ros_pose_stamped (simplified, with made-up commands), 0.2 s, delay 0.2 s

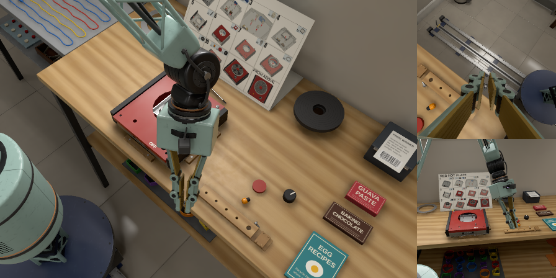R -161 -569 109, -43 13 -90, 33 94 -2, 9. Base. Camera -534 -585 947, 54 -6 -84, -12 -99 0
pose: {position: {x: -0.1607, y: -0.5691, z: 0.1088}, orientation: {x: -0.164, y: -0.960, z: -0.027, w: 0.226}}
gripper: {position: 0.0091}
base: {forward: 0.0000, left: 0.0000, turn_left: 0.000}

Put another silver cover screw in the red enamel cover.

pose: {position: {x: -0.0927, y: -0.5177, z: 0.1129}, orientation: {x: -0.071, y: -0.944, z: -0.024, w: 0.322}}
gripper: {position: 0.0000}
base: {forward: -0.0001, left: 0.0000, turn_left: 0.000}
